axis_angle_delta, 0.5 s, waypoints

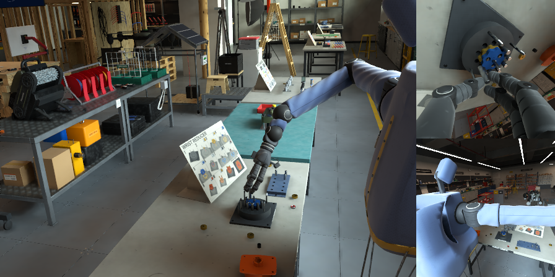R 614 -324 109, 30 57 -77, -44 80 42, 1, tips 0 -13 176, 15 13 179, -15 7 177. Base. Camera 282 1133 871, 31 -89 -33, -95 -31 -5

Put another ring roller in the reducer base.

position: 0.0 -0.1 -1.6; rotation: 0.22 0.96 0.17 0.2; gripper: 0.0; thumb: 0.0 0.3 -0.1; index: 0.0 -0.5 -0.2; middle: 0.0 0.0 0.1
base: 0.0 0.0 0.0
